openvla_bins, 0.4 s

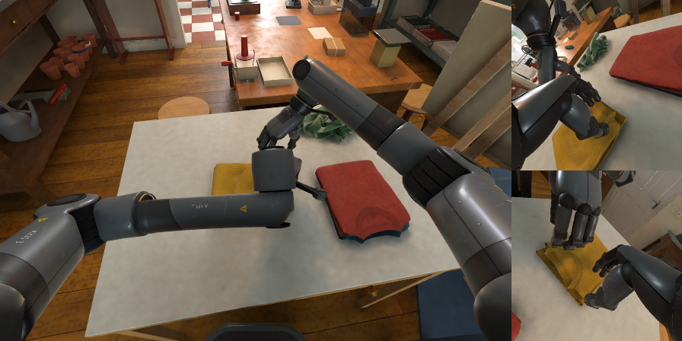R 71 -54 705, 0 64 77, -91 32 -26, 47, tips 17 15 123, 26 78 125, 6 79 124, -15 79 121. L 81 44 615, 0 62 78, -33 74 -59, 47, tips 17 -15 123, 26 -78 125, 6 -79 124, -15 -79 121. Base. Head 0 52. Camera 1353, 0 -62 -79

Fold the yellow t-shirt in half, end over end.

122 130 129 128 118 116 126 128 128 128 128 128 128 128 128 128 128 128 128 122 130 128 128 94 85 127 128 128 128 128 128 128 128 128 128 128 128 128 128 128 128 128 128
